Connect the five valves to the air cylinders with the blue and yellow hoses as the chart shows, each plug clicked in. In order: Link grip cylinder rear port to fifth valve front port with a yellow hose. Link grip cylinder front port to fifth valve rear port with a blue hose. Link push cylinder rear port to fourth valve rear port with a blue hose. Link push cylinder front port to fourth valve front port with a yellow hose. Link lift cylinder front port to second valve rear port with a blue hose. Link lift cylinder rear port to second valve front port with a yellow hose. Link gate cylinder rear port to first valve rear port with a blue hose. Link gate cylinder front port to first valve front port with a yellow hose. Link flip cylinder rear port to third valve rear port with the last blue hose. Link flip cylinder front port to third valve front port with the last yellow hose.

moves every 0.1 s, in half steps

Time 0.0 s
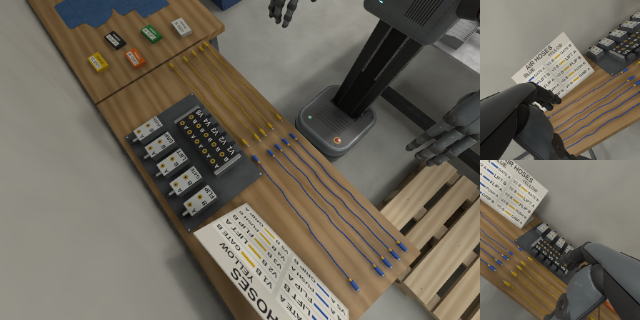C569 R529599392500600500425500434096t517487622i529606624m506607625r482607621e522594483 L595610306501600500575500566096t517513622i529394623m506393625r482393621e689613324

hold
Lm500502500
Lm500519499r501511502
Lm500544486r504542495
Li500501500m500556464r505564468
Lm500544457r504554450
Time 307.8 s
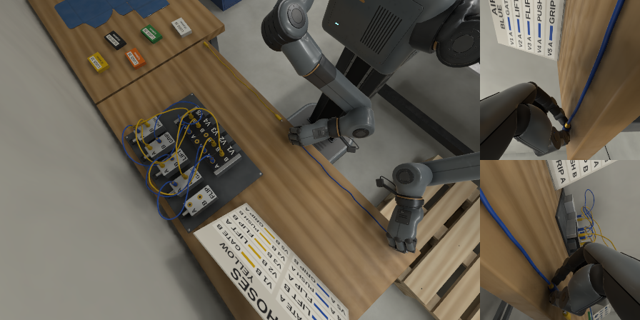C569 R537682342459577549413482455000t517535624i525559625m506544575r487540567e518599376 L612683248545567441566520573000t516464623i525442625m506456573r487460565e662584298

Rt501511496i499489495 Lt501494498m500500497r500500497
R500500502m500500497r500500497 L500498500t502496499i500504499m500500497r500500497
R500484502t502509498m500500497r500500497 L500480500t502496499m500500497
R500462502m500500497r500500497 L498460500m500500497r500499498
R495440503500498500500t502505499i499493498m500500497r500500497e492444502 L495440505r500499498e504478509
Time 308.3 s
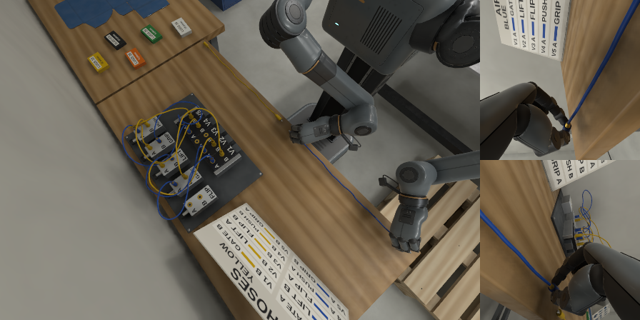C569 R537677342459577549413482455000t515536623i524558624m506544570r487540562e517597376 L612677248545567441566520573000t517465623i525441625m506456568r487459561e663581300

R486432512500496500500t502503499i499496499m500500497r500500497e497414503 L487432514498502500500e508448525
R467442525499492502500i499495499m500500497r500501498e487408514 L463440532499508502500
R448460540497488503500e463424532 L442462556500514502500
R436476549496486501500r500501500e449442544 L423472563499516504500t501496499
R434486550498484500500t502506499i500494498r500501500 L425484562499516504500
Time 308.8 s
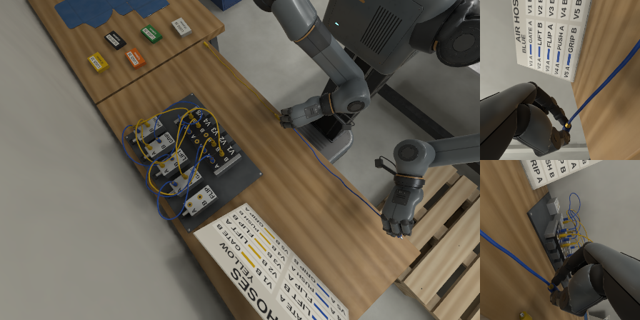C569 R525665351454578542418480447000t516535623i524558625m506544566r487541560e510577382 L598665260537567436572522566000t517465623i525441625m506456568r487459560e663575302

R454492537499488502500t502507498i499493497r500501499 L446492547499512502500
R474496521500494502500t502508498i499492497m500501498r500501498 L468496529498508500500
R485498514500496502500t502507498i499493497r500501498 L482500517500504502500
R485498512t502504499i500496499m500500499r500500499 L481500515500504502500
R481498515498496500500m500500501r500500501 L480500518500504500500
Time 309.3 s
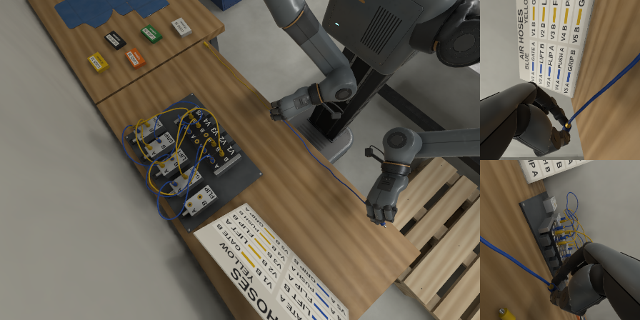C569 R518664356450577539421479442000t516536623i524558625m506545565r487542558e504572388 L590665267532568434576524561000t517465623i525441625m506456568r487459560e662581299

R481500515498496500500m500499502r500499502 L480498519500504500500e508528498
R483498515500496500500 L480498519500504502500e513536501
R476498519500494500500 L474498527500506502500e519558503
R457498534499488502500 L453496543499510502500e523602502
R440498546497484503500 L434496556497514505500e512636507
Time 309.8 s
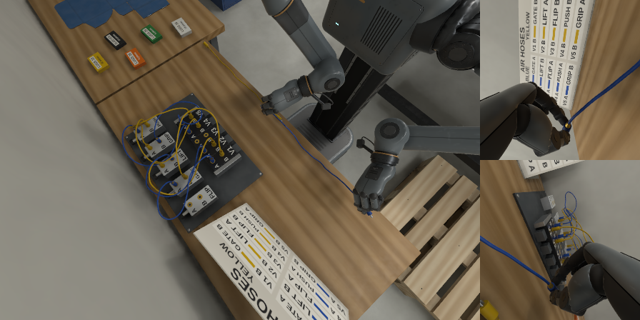C569 R509664362446577534426477436000t517536623i524558625m506544567r487541560e500568394 L580664275526568431580525555000t517465623i525441625m506456568r487459560e665595299

R431498555494484501500t501504499i500495498m500500501 L424496565497516505500e489634505
R444500547496484499500t501505499i499494498e452494572 L429498561499514502500t501495499i500506498e471610501
R462500530498486499500t501506498i499493497m500501499r500500499e410574609 L446498547499512502500t501496499i500505498
R469502524498492500500t501508498i499492497m500501498r500501498e401636637 L465502532499508502500
R464500528499498504500t501509497i499491497m500500497e426642640 L469500524500506502500
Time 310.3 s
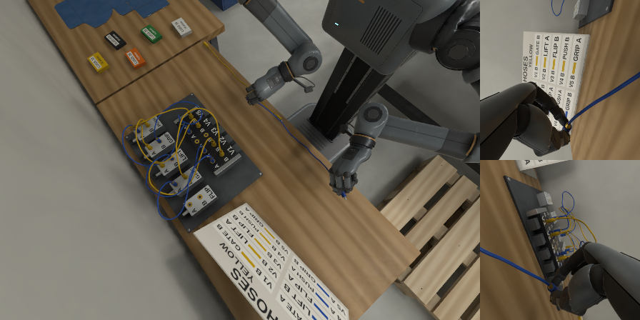C569 R497664372444579526434476429000t516536623i524557625m506545566r487542558e482578419 L565664288517567428584528546000t516465623i525442624m506456568r487459560e660621300

R468498527499498504500t502510497i499491497m500500498r500501498e459616624 L471500526500506502500
R471500524499496502500 L471500526500508502500
R465500525497492503500i499490496m500501499e502594630 L465502532499508502500
R456500532497490503500t503508498i499492497e521624672 L452502539499510502500
R440502548497490505500t503509497i499491496e547608684 L442500548500512502500
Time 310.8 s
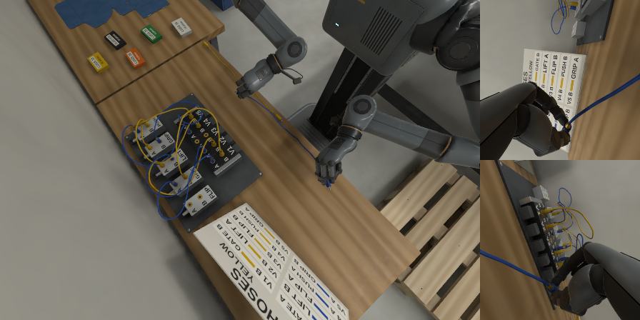C569 R488664378441578521439474425000t516536623i524557625m506545564r486543557e479605453 L554664296510567427587530539000t516465623i525442624m506456568r487459560e652632300

R435502552497488505500t503510497i499490496e561558660 L436498556499514502500
R436502549497486505500e563512637 L434500556499514504500
R435502545497484505500e556466614 L429502555499516504500
R431502544497482505500 L422504557501516504500
R425506546497482503500 L416506558501516504500
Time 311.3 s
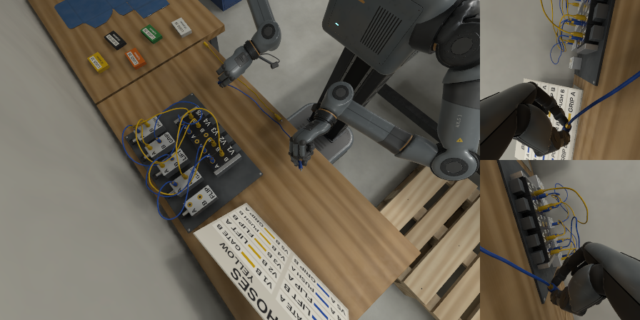C569 R470664390436576510451470418000t516536623i524557624m506545564r486543557e493604487 L534664312498567425591533527000t516465623i525442624m506456568r487459560e633646303

R423508544494482501500 L413508557499518504500t502494498i500506498m500500499
R421514537496484501500 L413512547499518502500t502493498m500500498r500499499e425518515
R418518525496486501500 L411518533500514502500t502492498i500508498r500499498e429510512
R421530499t503509497i499492497 L418530502500510502500i499509497m500499498
R431542472498496499500t503510497i499490497 L429542473t502491497i499510496m500499498r500499498
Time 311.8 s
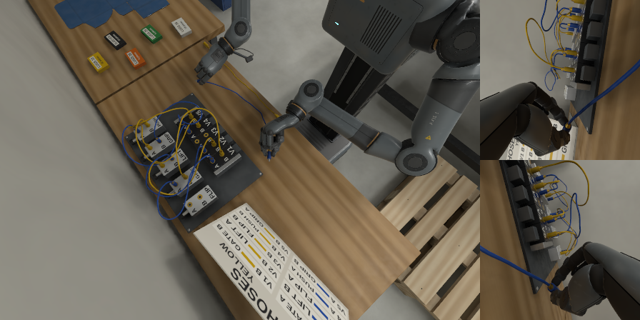C569 R449670395435576501461468414000t516536623i524557624m506545564r486543557e498592493 L511670319488565425593535515000t516464623i524442625m506456565r487458558e614651307

R449546461 L449548461m500499498
R465544470500500500500 L465546468t502490497
R481536480 L481538480i499509497r500500499
R489526490t502508498i499492497 L491528490t502492498i499508498
R495514497t501503499i500497499 L497516495t501497499i500503499
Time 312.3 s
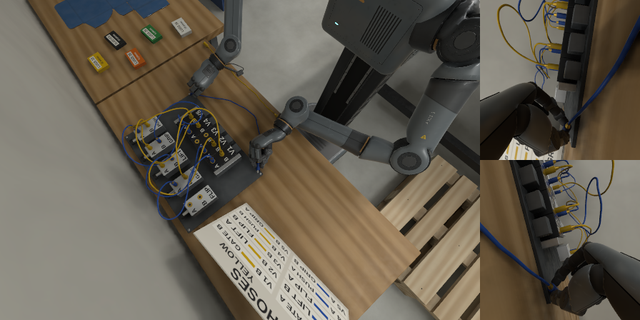C569 R442680389435576500461468414000t516536623i524557625m506545564r486543557e494605487 L504680313488565425593535515000t516464623i524442625m506455564r486457556e610651309

Rt500499500i500501500 Lt500501500i500500499r500500501
Ri500501500 Lt500502500i500499499r500500501
R500500500t500498500i500502500 L502500500t500502500i500498500
Rt500498500i500502500 Lt500502500i500498500
Rt501495500i501505500m500500501 Lt500504500i500497500m500500501r500500501
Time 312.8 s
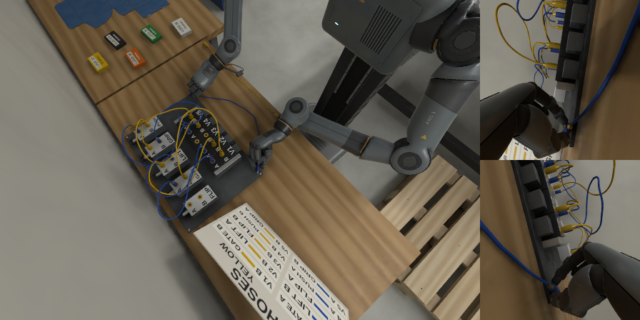C569 R442680389435576500461467414003t515533623i525560625m506545564r486543557e494605487 L504680313487565425592535515003t516467623i525440624m506455564r486457557e611651309

Rt501495500m500499505r500499504 Lt501504500i500497500m500501505r500502504
Rm500500506r500499505 L500500500i500497500m500500506r500502506
Rm500500506r500499505 Li500498501m500500506r500502507
Rm500500506r500499505 Lm500500506r500501505
Rr500499505 Li500499501r500501503
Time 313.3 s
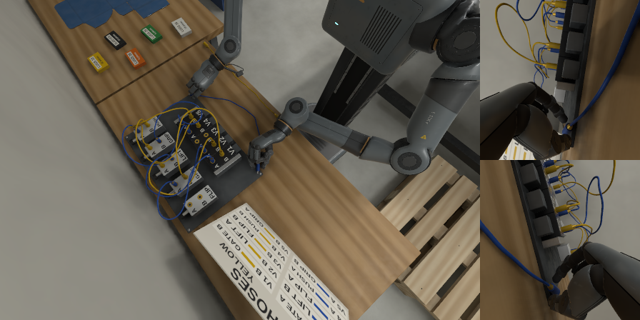C569 R442680389435576500461467414009t516529623i525564625m506545572r487541563e494605487 L504680313487565425592535515008t516471623i525436625m506456572r487460565e611651309

Rm500499504 Lm500501504r500500502
Lt500501501
hold
hold
R502502500502498508500 L500502500500502500500
R504504501504498516500 L500504502498504500500
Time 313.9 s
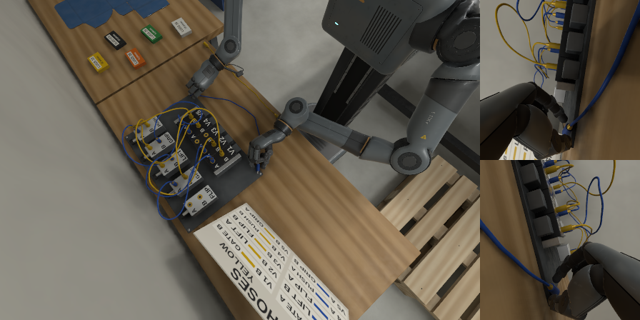C569 R442680389434575500462467413008t516529623i525564625m506544575r487541566e493606487 L504680313487565425593535514009t516472624i525436625m506456575r487460567e611651308

R504508501504498517500 L502504501
R502506501502498518500 L502504501498502500500
R502504501502498516500 L500504500498502500500
R504504499503500512500 L500502500498502500500
R502504500501500506500
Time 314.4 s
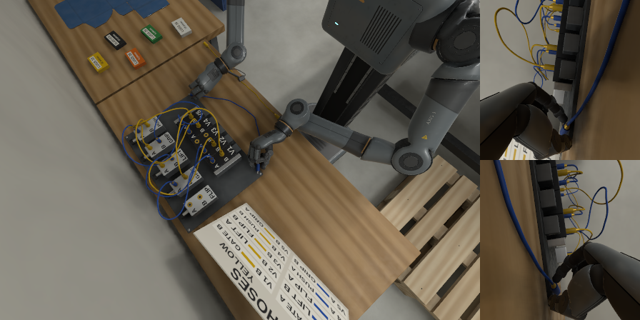C569 R442681389424564501469465412008t516529623i525564625m506544575r487541566e494610486 L504681313485564425593536512009t516472624i525436625m506456575r487460567e612651308

hold
hold
Rt501501501i500497500 Lt501497500i500503500
Rt500504501i499494500 Lt500493500i499506500
Rt500504500 Li499507500
Rt500506500i499493500 Lt500494500i499507500
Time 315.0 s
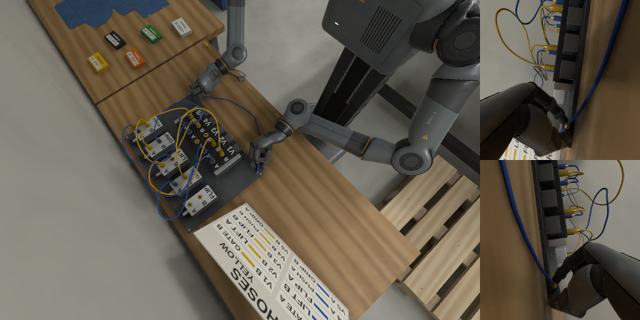C569 R442681389423564501469464412004t517531624i525561626m506544575r487541566e494610486 L504681313485564425593536511002t516467624i525440626m506456575r487460567e612651308

Rt500506499i499492499 Lt501498499i500503499
Rt500505500i499492499 Lt501492497i499509496m500500499r500500499
Rt501505498i499490496 Lt502484494i499516493m500500497r500500497
Rt502513496i499483493m500500497r500500498 Lt503477491i498521490
R500500502t503521492i498477489r500500497 Lm500500497r500500497
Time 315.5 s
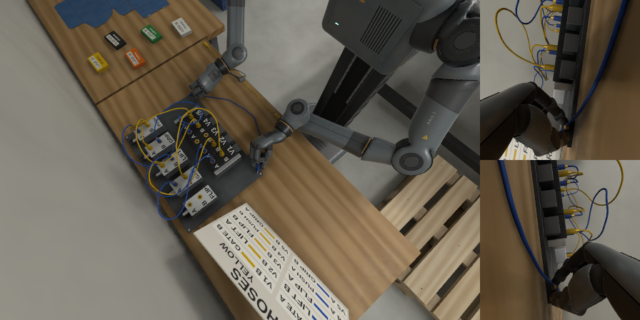C569 R442681389423564501469464412000t516534624i524557626m506544574r487541566e494610486 L504681313485564425593536511000t515464623i524443625m506456573r487459564e612651308

R503486503t503521492m500500497 L503486503t505480493m500500497r500500497e500494492
R508468506m500500497r500500497 L508466508m500500497
R518454516495504495500t505513496i499485494m500500497r500500497 L520454515505496505500t507481493m500500497r500500497
R532454527489510488500t506509498i499489496m500500497e512448522 L535454524515490509500
R539462531482514484500m500500497r500500497 L543462530520486514500i498521491m500500497r500500497
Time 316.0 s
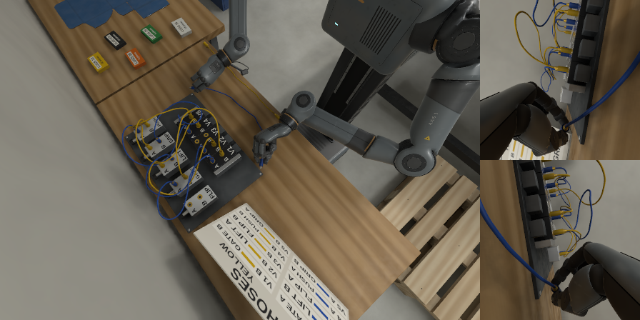C569 R446673393426567501464462414000t514535623i524557625m506544569r487541561e495602490 L508673317485567428591538516000t514463623i524443625m506456569r487459560e614651308

R539470533479518481500t506512497i499486495m500500497 L543472532525482516500
R530480529478520477500t505515495i499484494m500500497r500501497 L536480528527480518500
R514482521476520477500t504517494i498482492m500500497 L522482521527480518500t508481493m500500497r500499498e508522523
R490484511476518477500i499483493m500500497r500501498 L503482514527482518500e495518520
R469484500476518477500t503511497i499489496m500501498r500501498 L487482505527482518500
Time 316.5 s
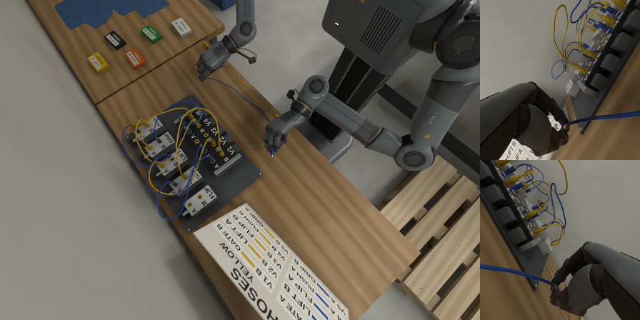C569 R452668399441581497443455431000t515535623i524556625m506544565r487542558e500592494 L515667324483581444580545541000t514464623i524443625m506456565r487459557e617656313

R450484490476518477500t504511497 L472482497527480518500i498521490m500499499r500498499
R438486483478520477500r500501499 L461482493527480516500
R434482475478520477500i499488495 L456480490527482518500
R437476473476518477500t504514495i499486494 L457480486527482518500
R451466469476518479500t505516495i499483493 L467482484527480518500
